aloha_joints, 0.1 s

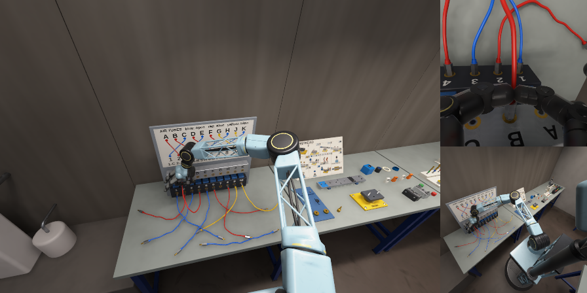R joints 21 74 70 91 -71 55 -32, 780 311 194, 10 26 -96, -10 96 25, 0, tips 0 -11 159, 30 95 176, 0 9 161, -30 95 176. Torso joints 685. Base. Head -9 36. Camera 25 190 1003, 80 -12 -58, -15 -99 0
[0.372, 1.292, 1.228, 1.587, -1.244, 0.958, -0.558, 0.00, 0.000, -0.011, 0.159, 0.030, 0.095, 0.176, 0.000, 0.009, 0.161, -0.030, 0.095, 0.176, 0.685, 0.000, 0.000, 0.000, -0.151, 0.621]

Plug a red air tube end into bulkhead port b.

[0.363, 1.299, 1.227, 1.553, -1.239, 0.965, -0.581, 0.00, 0.000, 0.007, 0.146, 0.030, 0.095, 0.176, 0.000, -0.019, 0.140, -0.030, 0.095, 0.176, 0.685, 0.000, 0.000, 0.000, -0.154, 0.622]
